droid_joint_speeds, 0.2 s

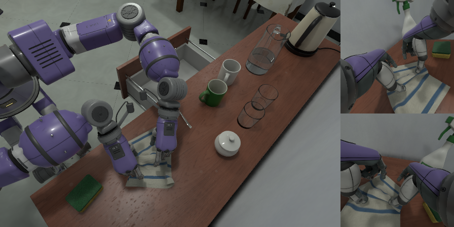R joints 132 -11 -90 78 -126 92 -62, 556 200 906, 16 25 -96, 91 -42 4, 41, tips 15 8 124, 15 85 126, 6 44 74, -10 40 66. L joints -21 113 51 94 134 -44 -23, 563 264 909, -6 -30 -95, -82 55 -12, 41, tips 15 -8 124, 15 -85 125, 6 -44 75, -10 -40 66. Torso joints 279. Camera 728 101 1545, -32 41 -85, 70 71 8

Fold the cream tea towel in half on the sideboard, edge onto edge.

[-0.01, 0.37, -0.04, 0.18, -0.13, -0.60, -0.57, 0.57, 0.000, 0.000, 0.000, 0.000, 0.000, 0.000, 0.000, 0.000, 0.000, 0.000, 0.000, 0.000, 0.35, -0.51, -0.25, 0.93, -0.62, 0.75, 0.69, 0.57, 0.000, 0.000, 0.000, 0.000, 0.000, 0.000, 0.000, 0.000, 0.000, 0.000, 0.000, 0.000, 0.000]
